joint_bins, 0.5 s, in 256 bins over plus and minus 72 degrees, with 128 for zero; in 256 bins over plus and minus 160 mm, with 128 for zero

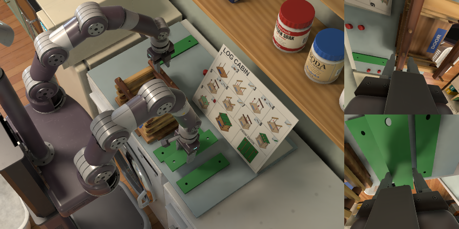R joints 2 29 34 99 -1 23 -2, 392 -205 87, -10 0 -100, 0 -100 0, 57. L joints -10 28 25 79 -1 48 -77, 505 111 205, 1 1 -100, -100 -4 -1, 35. Torso joints 804. Base. Camera -53 -846 1694, 27 43 -86, 82 -57 -3

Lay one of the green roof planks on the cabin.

117 80 122 160 137 123 130 128 143 142 119 108 128 136 173 169 128 128 128 128
